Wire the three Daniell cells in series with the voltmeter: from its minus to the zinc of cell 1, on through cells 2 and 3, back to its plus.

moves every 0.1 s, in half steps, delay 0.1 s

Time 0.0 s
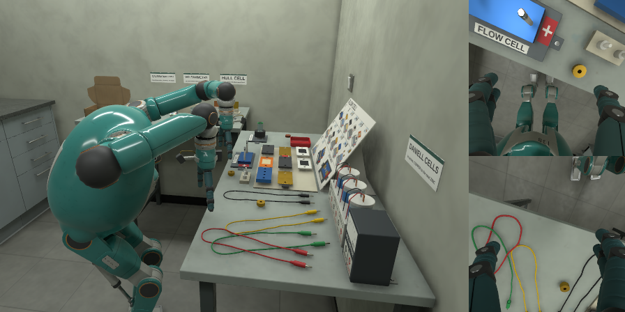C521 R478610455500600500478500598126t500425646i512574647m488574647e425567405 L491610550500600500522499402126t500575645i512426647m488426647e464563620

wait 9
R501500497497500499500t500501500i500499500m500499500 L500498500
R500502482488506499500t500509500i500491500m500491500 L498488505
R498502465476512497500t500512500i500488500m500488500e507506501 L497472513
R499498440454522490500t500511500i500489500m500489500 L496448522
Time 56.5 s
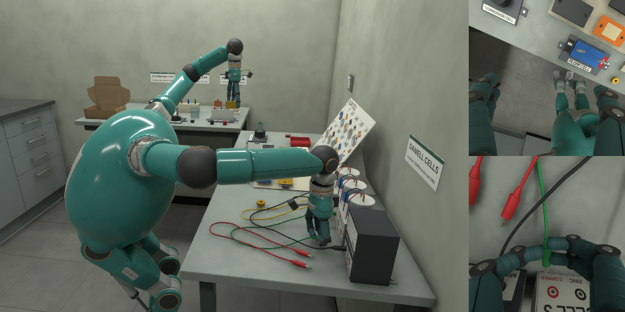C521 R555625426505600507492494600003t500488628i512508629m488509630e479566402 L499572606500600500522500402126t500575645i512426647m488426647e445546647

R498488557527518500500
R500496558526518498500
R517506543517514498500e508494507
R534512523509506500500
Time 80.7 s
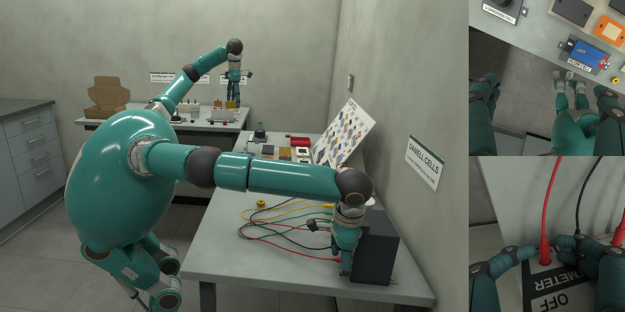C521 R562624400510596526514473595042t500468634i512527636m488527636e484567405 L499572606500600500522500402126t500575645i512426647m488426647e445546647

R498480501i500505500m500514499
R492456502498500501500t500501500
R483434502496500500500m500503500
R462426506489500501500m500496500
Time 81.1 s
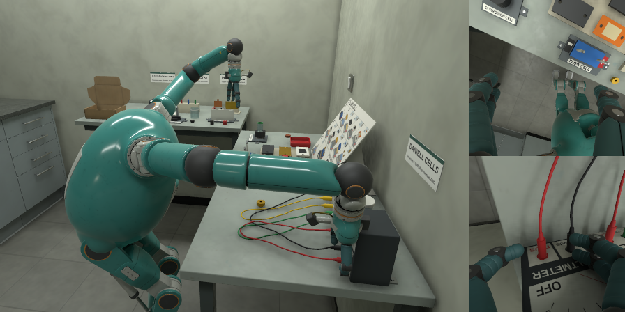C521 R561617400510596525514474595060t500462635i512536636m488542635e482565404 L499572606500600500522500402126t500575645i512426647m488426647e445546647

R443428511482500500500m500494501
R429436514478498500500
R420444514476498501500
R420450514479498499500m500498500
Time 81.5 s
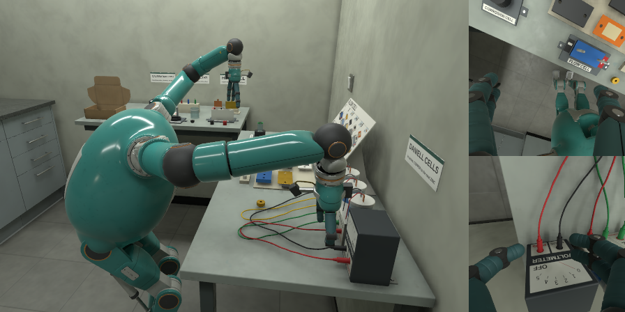C521 R547602402510599511513488598057t500463635i512536636m488537636e467565397 L499572606500600500522500402126t500575645i512426647m488426647e445546647

R426456513482498500500
R446468509487500502500
R467482506495500503500
R486492503
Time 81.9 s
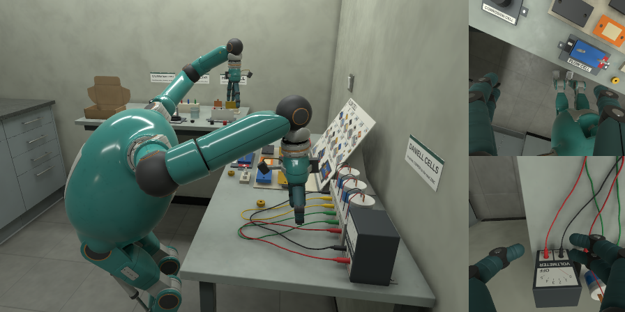C521 R533593404511599499513500599056t500463635i512536636m488536636e459567394 L499572606500600500522500402126t500575645i512426647m488426647e445546647

hold
hold
hold
hold
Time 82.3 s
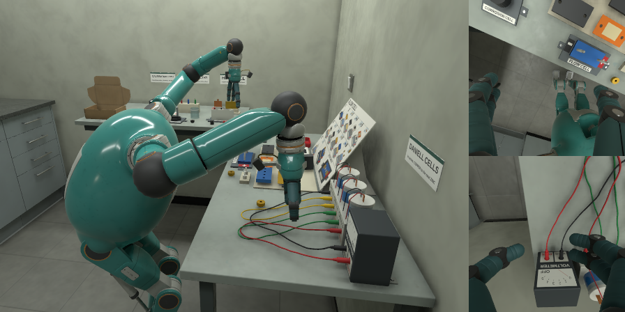C521 R532593404511599499513500599056t500463635i512536636m488536636e459567394 L499572606500600500522500402126t500575645i512426647m488426647e445546647

hold
hold
hold
hold
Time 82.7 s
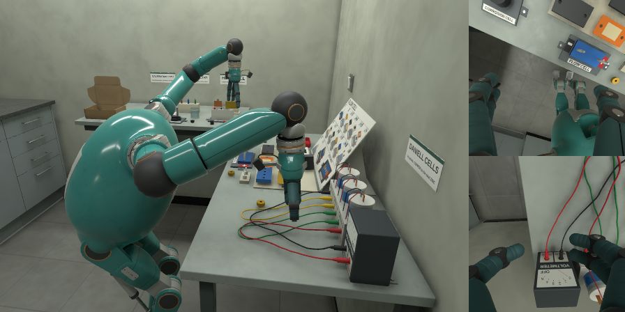C521 R532593404510599499513500599056t500463635i512536636m488536636e459567394 L499572606500600500522500402126t500575645i512426647m488426647e445546647

hold
hold
hold
hold
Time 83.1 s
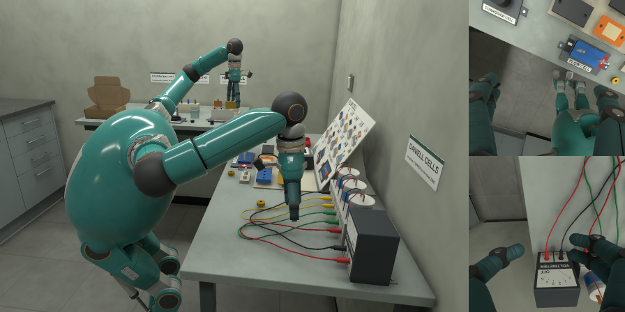C521 R532593404510599499513500599056t500463635i512536636m488536636e459567394 L499572606500600500522500402126t500575645i512426647m488426647e445546647

done
